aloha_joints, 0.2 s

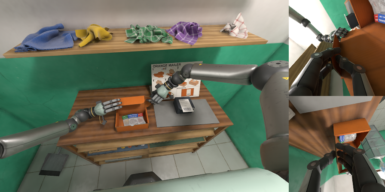R joints 93 42 -115 87 -34 31 -28, 587 -105 952, -2 66 -75, -99 8 9, 0, tips 0 -9 145, 23 6 146, 0 6 146, -23 7 147. L joints 54 51 -99 83 30 52 36, 554 99 987, 18 -97 13, 59 0 -81, 0, tips 0 4 143, 23 1 143, 0 -13 148, -23 -1 144. Torso joints 784. Base. Head -7 48. Camera 134 -9 1509, 66 -8 -74, -12 -99 0
[0.939, 0.892, -1.720, 1.454, 0.522, 0.900, 0.623, 0.00, 0.000, 0.004, 0.143, 0.023, 0.001, 0.143, 0.000, -0.013, 0.148, -0.023, -0.001, 0.144, 1.624, 0.732, -2.010, 1.527, -0.595, 0.542, -0.482, 0.00, 0.000, -0.009, 0.145, 0.023, 0.006, 0.146, 0.000, 0.006, 0.146, -0.023, 0.007, 0.147, 0.784, 0.000, 0.000, 0.000, -0.118, 0.837]

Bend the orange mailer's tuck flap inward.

[0.948, 0.943, -1.693, 1.538, 0.421, 0.835, 0.788, 0.00, 0.000, -0.003, 0.140, 0.023, 0.000, 0.144, 0.000, 0.008, 0.139, -0.023, 0.003, 0.142, 1.624, 0.733, -2.009, 1.527, -0.593, 0.543, -0.482, 0.00, 0.000, 0.005, 0.138, 0.023, 0.000, 0.143, 0.000, 0.000, 0.143, -0.023, -0.001, 0.143, 0.784, 0.000, 0.000, 0.000, -0.117, 0.837]
